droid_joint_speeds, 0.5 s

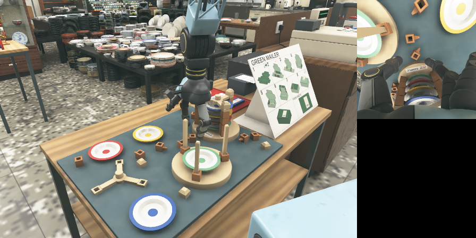R joints -11 45 -7 107 12 25 -13, 711 62 77, 6 0 -100, 99 15 6, 57, tips 0 -48 176, 30 125 157, 0 32 178, -30 125 157. Torso joints 535. Camera 54 342 480, 83 -29 -47, -33 -94 0

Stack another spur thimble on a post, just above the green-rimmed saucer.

[0.00, 0.01, 0.00, 0.00, 0.00, -0.01, 0.00, 0.76, 0.000, 0.016, -0.002, 0.000, -0.007, 0.006, 0.000, -0.018, -0.004, 0.000, -0.011, 0.008, 0.000]
